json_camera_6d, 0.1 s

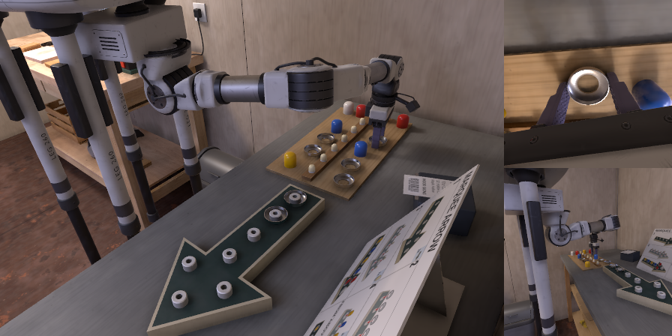R 384 -87 1095, 7 82 56, -49 52 -70, 53. Base. Camera 597, -7 -82 -56
{"arm": {"position": [0.384, -0.087, 1.095], "rotation": [0.868, 0.225, -0.442, -0.490, 0.523, -0.698], "gripper": 0.053}, "base": [0.000, 0.000, 0.000]}

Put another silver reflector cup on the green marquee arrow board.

{"arm": {"position": [0.381, -0.106, 1.082], "rotation": [0.868, 0.225, -0.442, -0.490, 0.523, -0.697], "gripper": 0.043}, "base": [0.000, 0.000, 0.000]}
